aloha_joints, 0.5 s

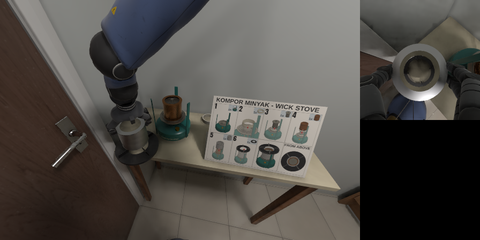R joints 140 -5 -111 124 -41 2 -90, 519 284 150, 34 30 -89, 66 -75 0, 118, tips 0 -72 177, 15 68 178, -15 68 178. Torso joints 511. Base. Head 8 40. Camera 139 10 536, 76 10 -65, 13 -99 0
[2.449, -0.080, -1.944, 2.161, -0.711, 0.029, -1.567, 0.78, 0.000, -0.072, 0.177, 0.015, 0.068, 0.178, -0.015, 0.068, 0.178, 0.511, 0.000, 0.000, 0.000, 0.134, 0.700]

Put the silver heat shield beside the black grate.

[2.433, -0.095, -1.950, 2.165, -0.712, 0.004, -1.560, 0.67, 0.000, -0.039, 0.177, 0.015, 0.042, 0.178, -0.015, 0.043, 0.178, 0.511, 0.000, 0.000, 0.000, 0.134, 0.700]
